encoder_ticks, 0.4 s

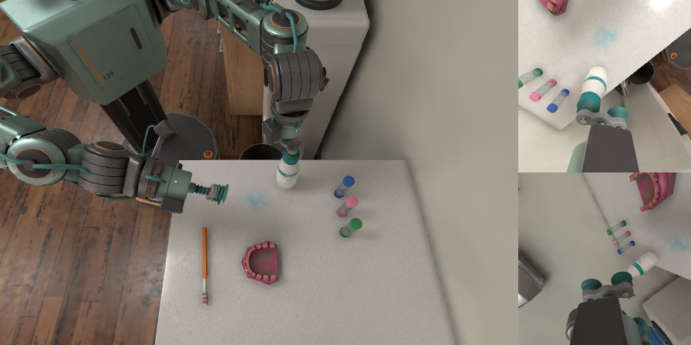R joints 143 21 26 94 -11 3 62, 711 -106 1112, 75 58 -32, -37 -3 -93, 40. L joints 122 -11 7 29 -23 -90 -70, 704 73 1062, 5 -1 -100, -96 26 -5, 0. Torso joints 546. Camera 869 -188 1559, -29 32 -90, 71 70 2
3674,2292,2347,3122,1918,2080,2749,40,3439,1925,2125,2377,1791,1027,1254,0,546

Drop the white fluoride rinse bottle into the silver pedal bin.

3675,2292,2347,3123,1918,2081,2749,40,3605,1952,2073,2650,1696,1125,1308,0,546
